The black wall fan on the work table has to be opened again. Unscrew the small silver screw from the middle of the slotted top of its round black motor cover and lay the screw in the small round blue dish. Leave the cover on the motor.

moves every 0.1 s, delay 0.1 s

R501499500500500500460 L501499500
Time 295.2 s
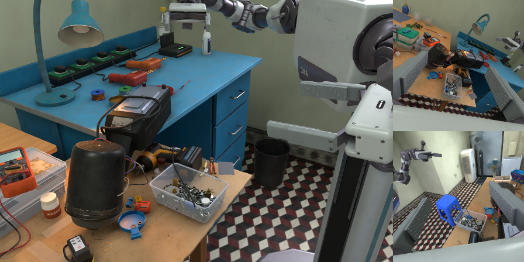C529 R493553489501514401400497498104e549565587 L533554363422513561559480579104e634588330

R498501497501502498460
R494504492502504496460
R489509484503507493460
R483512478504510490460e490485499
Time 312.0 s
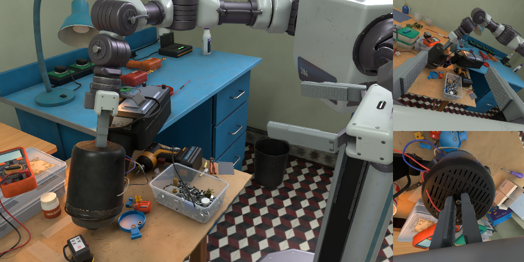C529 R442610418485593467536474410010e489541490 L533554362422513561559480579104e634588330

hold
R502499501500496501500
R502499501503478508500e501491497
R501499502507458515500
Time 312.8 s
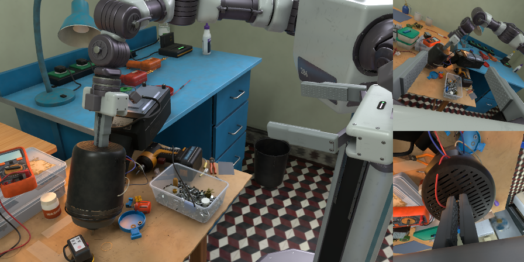C529 R442610418485593467591500459007e489535490 L533554362422513561559480579104e634588330

R501498501509442520500
R501498501509443520500e503485495
R501498501509443520500
R501498501509443521500
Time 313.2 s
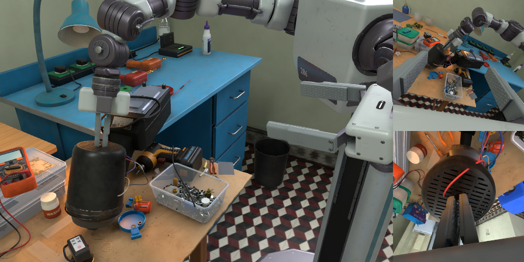C529 R442610418485593467589527536007e490529490 L533554362422513561559480579104e634588330

R501498502509442521500
R501498502509442521500e505484494
R501498502509442520500
R501498502509443520500e504492494
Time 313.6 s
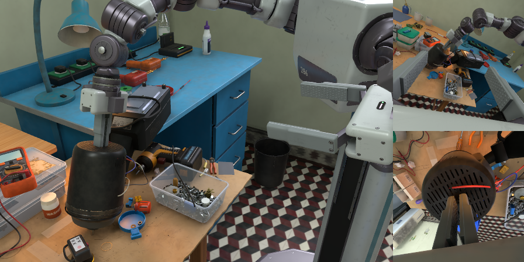C529 R442610418485593467527536589007e492523488 L533555362422513561559480579104e634588330

R501498502509443520500e501500497
R501498502509443521500
R501498502509443521500e500500498
R502499502509442521500e500502498
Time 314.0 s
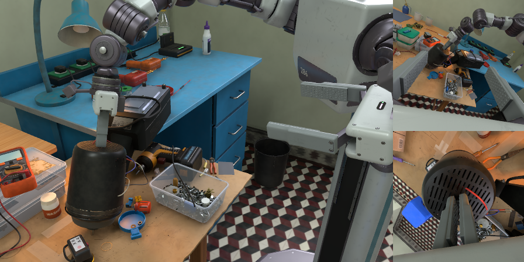C529 R441610418485593467448521583007e493522488 L532554362422513561559480579104e634588330

R501499502509443520500e500503499
R501499503509443520500e500502497
R501499503509443520500e500501498
R501499503509443520500e499504498
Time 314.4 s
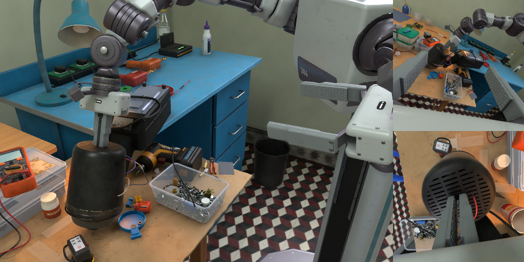C529 R442610418485593467405496531007e493522488 L533554362422513561559480579104e634588330

R501499503509442521500e499503497
R501499503509442521500e500501496
R501499502509443520500
R502498502509447519505
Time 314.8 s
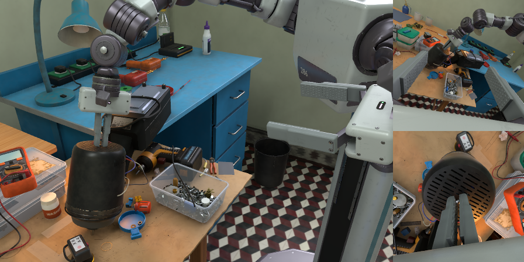C529 R441610418485593466416470454007e493522488 L533555362422513561559480579104e634588330

R502498502506464513500
R502499502503484506500
R501500502
R501499501500501499500
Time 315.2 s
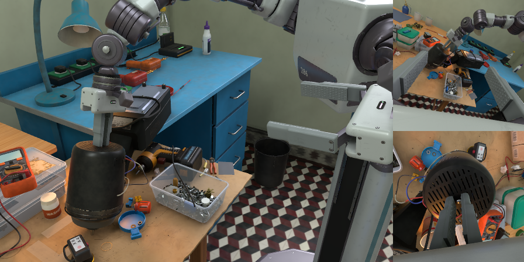C529 R442610419485593467456464418012e494519487 L533554362422513561559480579104e634588330

R501494503498508497500
R502491504497517494500
R502492504495534489500
R502496502492548483500
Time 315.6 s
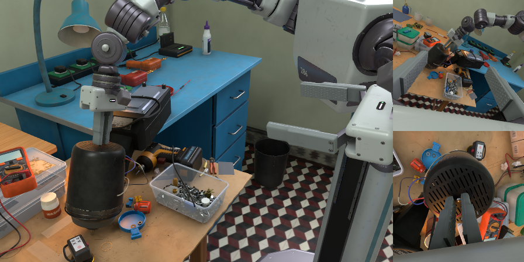C529 R442608419485593467442465427012e494519488 L533554362422513561559480579104e634588330

R502499502491556480500
R501500502491557479500
R501500501491557480500
R501499501491558480500
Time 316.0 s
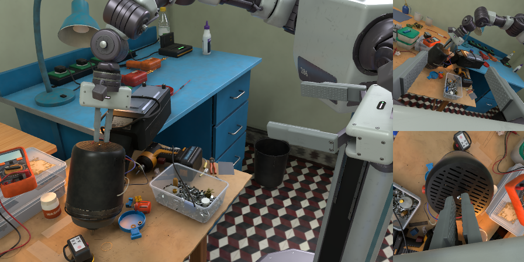C529 R442608419486593467402482491012e492524490 L533555362422513561559480579104e634588330

R502499501491558480500
R501499501490558480500
R501500501490558480500
R501500502491557480500
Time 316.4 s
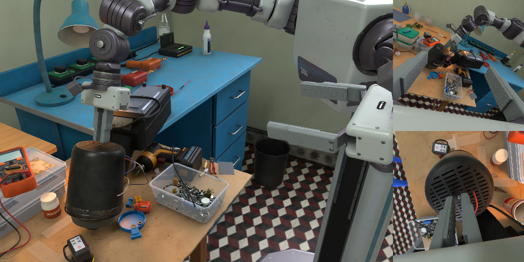C529 R442608419485593467418507557012e490529491 L533554362422513561559480579104e634588330

R501499502491557479500
R501499501491557480500
R502499501491557480500
R502500501491558480500
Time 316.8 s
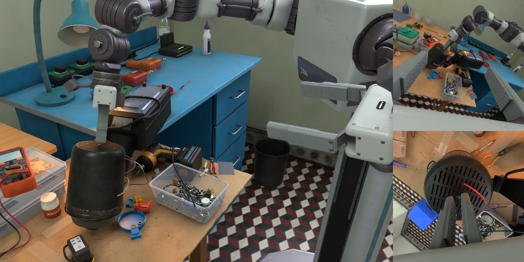C529 R442608419485593467496533594012e489536491 L533554362422513561559480579104e634588330

R501499502491558480500e500506496
R501500502491557480500e501499497
R501498501490558480500
R502499501490558479500e500502497
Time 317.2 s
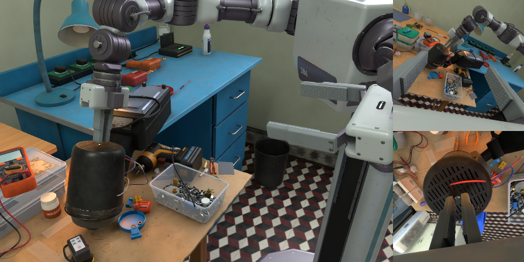C529 R442608419485593467570533563012e489538491 L533555362422513561559480579104e634588330

R501499501490558479500e500500496
R500499502491558480500e501496496
R501501501491557480500e501499496
R502501501491557480500
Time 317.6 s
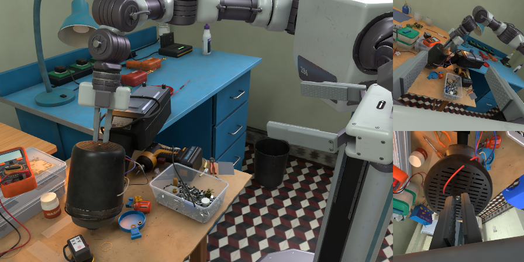C529 R442608419485593467599512489012e489537491 L533555362422513561559480579104e634588330

R501501500490558479500e500504497
R501502501491554481500
R501500501494536488500
R502500501498516494500
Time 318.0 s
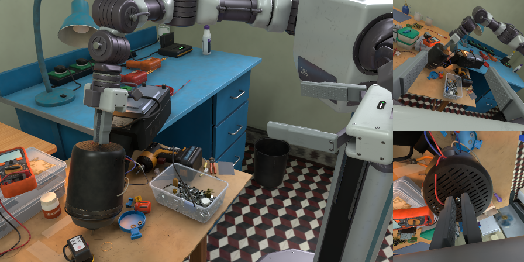C529 R442608419485593467571486431012e489539491 L533554362422513561559480579104e634588330

hold
R501499501500500500500
hold
R501499502
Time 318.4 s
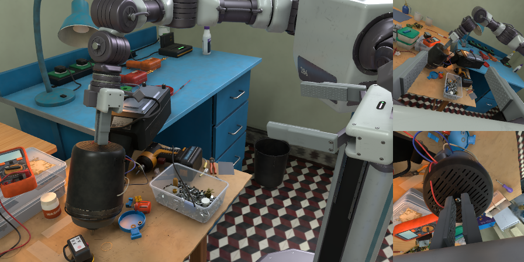C529 R442609419485593467559482421012e489540490 L533555362422513561559480579104e634588330

hold
hold
R501502501499507497500e501499495
R500504500498513494500
